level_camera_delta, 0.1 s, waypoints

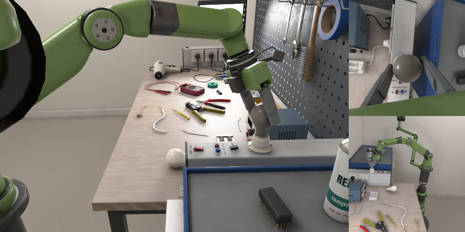R 205 288 566, 38 91 -17, 29 -29 -91, 68. Camera 1305, -2 43 90, 100 4 0

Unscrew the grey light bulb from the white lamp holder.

R499501500500500500485
